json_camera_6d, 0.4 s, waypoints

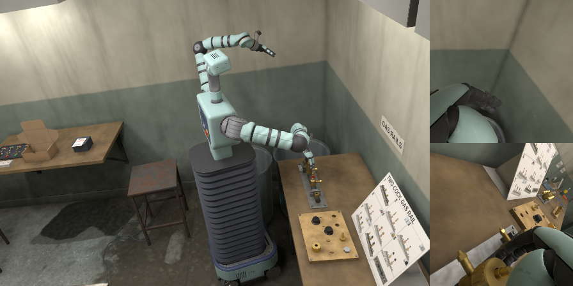R 535 123 1935, 16 84 53, 23 49 -84, 46, tips 13 10 104, 17 68 105, 3 68 105. L 349 -535 2050, 83 54 -10, -25 21 -94, 81, tips 13 10 103, 18 -89 104, 3 -89 105. Base. Camera 1287, -16 -83 -53
{"right": {"position": [0.535, 0.123, 1.935], "rotation": [0.962, -0.250, 0.112, 0.225, 0.488, -0.843], "gripper": 0.046, "thumb": [0.013, 0.010, 0.104], "index": [0.017, 0.068, 0.105], "middle": [0.003, 0.068, 0.105]}, "left": {"position": [0.349, -0.535, 2.050], "rotation": [0.491, -0.812, -0.315, -0.252, 0.214, -0.944], "gripper": 0.081, "thumb": [0.013, 0.010, 0.103], "index": [0.018, -0.089, 0.104], "middle": [0.003, -0.089, 0.105]}, "base": [0.000, 0.000, 0.000]}

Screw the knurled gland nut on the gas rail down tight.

{"right": {"position": [0.535, 0.123, 1.936], "rotation": [0.963, -0.247, 0.108, 0.220, 0.490, -0.844], "gripper": 0.039, "thumb": [0.013, 0.015, 0.104], "index": [0.017, 0.063, 0.105], "middle": [0.003, 0.063, 0.105]}, "left": {"position": [0.349, -0.536, 2.051], "rotation": [0.491, -0.812, -0.315, -0.252, 0.214, -0.944], "gripper": 0.081, "thumb": [0.013, 0.010, 0.103], "index": [0.018, -0.089, 0.104], "middle": [0.003, -0.089, 0.105]}, "base": [0.000, 0.000, 0.000]}
